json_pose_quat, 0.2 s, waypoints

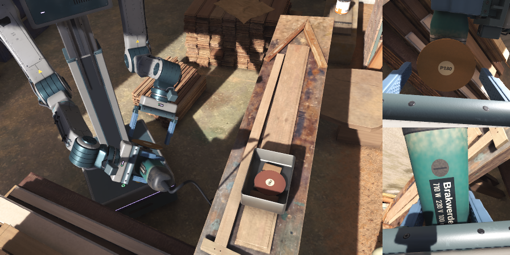R 723 50 950, 30 80 -53, 40 -61 -69, 59. L 602 76 964, 43 -57 -70, -26 -82 51, 110. Camera 1357 -65 1746, -66 25 -71, 42 90 -8
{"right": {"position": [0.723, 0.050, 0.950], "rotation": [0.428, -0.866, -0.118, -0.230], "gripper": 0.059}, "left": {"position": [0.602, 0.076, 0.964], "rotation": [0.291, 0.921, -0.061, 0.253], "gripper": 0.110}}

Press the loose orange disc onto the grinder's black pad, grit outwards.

{"right": {"position": [0.721, 0.050, 0.956], "rotation": [0.429, -0.864, -0.127, -0.234], "gripper": 0.049}, "left": {"position": [0.585, 0.110, 0.989], "rotation": [0.275, 0.914, -0.125, 0.271]}}
